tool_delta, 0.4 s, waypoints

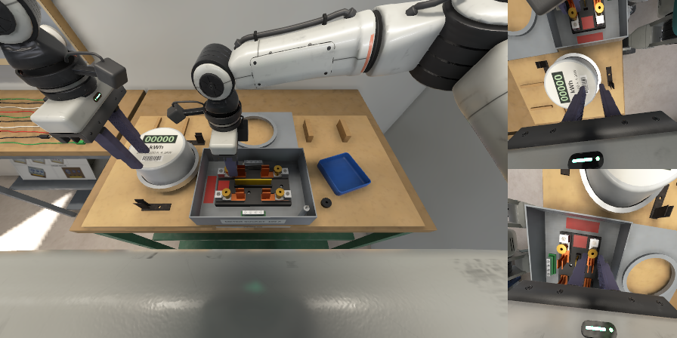R -58 396 260, 0 100 0, 0 0 100, 25. L -264 310 234, 0 100 1, -1 1 -100, 34. Base. Head 0 57. Camera 474, 0 84 54, 100 0 0

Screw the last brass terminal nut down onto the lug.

R515498500499500500499 L500500501 B500500500 E500499
